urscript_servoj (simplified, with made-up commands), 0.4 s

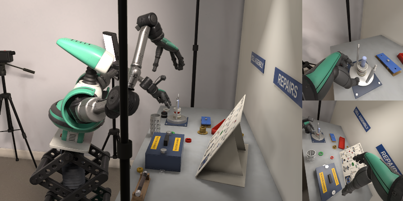R joints 127 51 -48 90 -85 115 -159, 434 -244 424, 0 -1 -100, 91 42 0, 96, tips 15 -12 123, 21 106 124, 4 106 125, -13 107 122, -28 104 102. L joints 131 60 -113 131 54 -94 152, 529 232 111, 53 -18 -83, -32 -95 0, 27, tips 15 -18 124, 15 -75 126, 6 -44 69, -10 -41 61, -22 -40 54. Torso joints 172. Base. Camera 253 -1455 629, 9 96 -28, 100 -9 1
right: servoj([2.2093, 0.8820, -0.8312, 1.5737, -1.4766, 2.0130, -2.7825])
right: rq_move(0)
right: set_thumb([0.015, -0.012, 0.123])
right: set_index([0.021, 0.106, 0.124])
right: set_middle([0.004, 0.106, 0.125])
right: set_ring([-0.013, 0.107, 0.122])
right: set_little([-0.028, 0.104, 0.102])
left: servoj([2.2794, 1.0488, -1.9781, 2.2819, 0.9397, -1.6328, 2.6555])
left: rq_move(183)
left: set_thumb([0.015, -0.018, 0.124])
left: set_index([0.015, -0.075, 0.126])
left: set_middle([0.006, -0.044, 0.069])
left: set_ring([-0.010, -0.041, 0.061])
left: set_little([-0.022, -0.040, 0.054])
set_torso([0.172])
set_base([0.000, 0.000, 0.0000])

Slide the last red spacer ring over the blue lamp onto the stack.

right: servoj([2.2055, 0.8836, -0.8321, 1.5776, -1.4768, 2.0106, -2.7817])
left: servoj([2.2833, 0.9586, -1.9421, 2.3853, 0.9501, -1.5064, 2.5956])
left: set_index([0.015, -0.076, 0.126])
left: set_middle([0.006, -0.044, 0.074])
left: set_ring([-0.010, -0.041, 0.065])
left: set_little([-0.021, -0.038, 0.057])
set_torso([0.173])
set_base([0.000, 0.000, 0.0001])
